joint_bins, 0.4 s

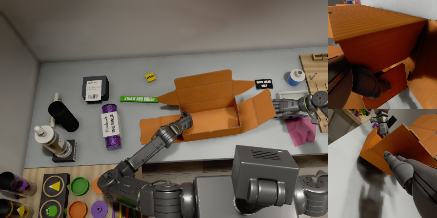R joints 49 69 -67 89 127 -57 -83, 466 -290 891, 4 21 -98, 18 96 21, 24, tips 46 87 62, 22 121 81, 3 128 87, -15 122 82, -33 101 74. L joints 21 48 -53 111 26 -27 -46, 501 130 838, 79 6 -61, -4 100 5, 0, tips 14 -32 104, 17 -43 106, 3 -40 104, -10 -36 101, -23 -39 92. Torso joints 751. Base. Camera -39 188 2113, 42 3 -91, -4 -100 -5

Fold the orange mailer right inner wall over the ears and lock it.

148 103 122 128 119 117 142 81 128 128 128 128 128 128 128 129 127 128 128 128 128 128 128 128 128 128 128 128 128 128 0 128 128 128 128 128 128 128 128 128 128 128 128 128 128 128 128 128 128 128
